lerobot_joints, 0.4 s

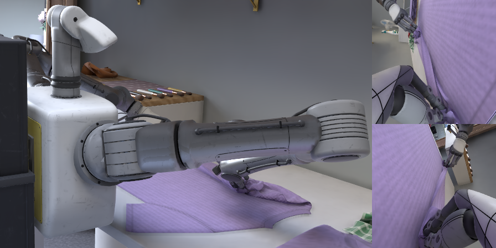R joints 90 69 -104 141 18 -38 40, 530 -72 39, 55 0 -83, 13 99 9, 0, tips 17 41 135, 26 53 135, 8 54 136, -11 52 132. L joints 80 104 -96 132 97 -10 -64, 574 369 37, 71 3 -71, -7 100 -2, 0, tips 17 -43 134, 26 -56 136, 2 -53 135, -11 -49 130. Torso joints 462. Base. Camera -363 -1032 506, 57 79 -23, 81 -58 6
{"right_j1.pos": 90.0, "right_j2.pos": 68.6, "right_j3.pos": -103.6, "right_j4.pos": 141.3, "right_j5.pos": 18.2, "right_j6.pos": -37.6, "right_j7.pos": 40.1, "right_grip.pos": 0, "right_thumb_x.pos": 16.8, "right_thumb_y.pos": 40.9, "right_thumb_z.pos": 135.4, "right_index_x.pos": 25.5, "right_index_y.pos": 52.8, "right_index_z.pos": 135.3, "right_middle_x.pos": 8.3, "right_middle_y.pos": 54.3, "right_middle_z.pos": 136.3, "right_ring_x.pos": -11.2, "right_ring_y.pos": 51.9, "right_ring_z.pos": 131.7, "left_j1.pos": 80.2, "left_j2.pos": 103.9, "left_j3.pos": -96.0, "left_j4.pos": 131.7, "left_j5.pos": 97.1, "left_j6.pos": -10.1, "left_j7.pos": -64.3, "left_grip.pos": 0, "left_thumb_x.pos": 17.3, "left_thumb_y.pos": -43.2, "left_thumb_z.pos": 134.1, "left_index_x.pos": 26.5, "left_index_y.pos": -55.8, "left_index_z.pos": 136.2, "left_middle_x.pos": 2.2, "left_middle_y.pos": -52.9, "left_middle_z.pos": 134.9, "left_ring_x.pos": -11.2, "left_ring_y.pos": -48.7, "left_ring_z.pos": 130.4, "t1.pos": 461.9, "forward.pos": 0.0, "left.pos": 0.0, "turn_left.pos": 0.0}

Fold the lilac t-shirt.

{"right_j1.pos": 90.7, "right_j2.pos": 68.8, "right_j3.pos": -104.3, "right_j4.pos": 143.8, "right_j5.pos": 19.5, "right_j6.pos": -39.0, "right_j7.pos": 39.8, "right_grip.pos": 0, "right_thumb_x.pos": 22.8, "right_thumb_y.pos": 85.6, "right_thumb_z.pos": 110.5, "right_index_x.pos": 17.9, "right_index_y.pos": 28.6, "right_index_z.pos": 122.3, "right_middle_x.pos": 4.9, "right_middle_y.pos": 39.8, "right_middle_z.pos": 127.9, "right_ring_x.pos": -11.2, "right_ring_y.pos": 51.8, "right_ring_z.pos": 131.7, "left_j1.pos": 79.4, "left_j2.pos": 106.1, "left_j3.pos": -96.0, "left_j4.pos": 133.7, "left_j5.pos": 98.1, "left_j6.pos": -9.7, "left_j7.pos": -66.0, "left_grip.pos": 0, "left_thumb_x.pos": 22.2, "left_thumb_y.pos": -82.5, "left_thumb_z.pos": 112.2, "left_index_x.pos": 18.4, "left_index_y.pos": -29.9, "left_index_z.pos": 123.6, "left_middle_x.pos": 5.7, "left_middle_y.pos": -41.3, "left_middle_z.pos": 128.3, "left_ring_x.pos": -11.0, "left_ring_y.pos": -52.0, "left_ring_z.pos": 131.6, "t1.pos": 461.9, "forward.pos": 0.1, "left.pos": 0.2, "turn_left.pos": 0.0}
